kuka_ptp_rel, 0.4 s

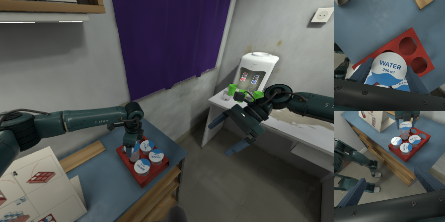R joints 96 58 -101 101 -46 65 -72, 430 -156 1053, -16 68 -72, 98 22 0, 110. L joints 79 35 -94 91 -105 90 148, 484 194 904, -1 20 -98, 100 0 -1, 72. Torso joints 444. Base. Camera 117 6 1387, 81 5 -59, 7 -100 0

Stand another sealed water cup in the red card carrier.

R: PTP_REL {A1 0.07, A2 0.03, A3 0.03, A4 0.04, A5 0.02, A6 0.06, A7 0.06}
L: PTP_REL {A1 -1.82, A2 -0.69, A3 -3.08, A4 -2.03, A5 -1.43, A6 -4.28, A7 -0.01}
L: GRIP(68.1)
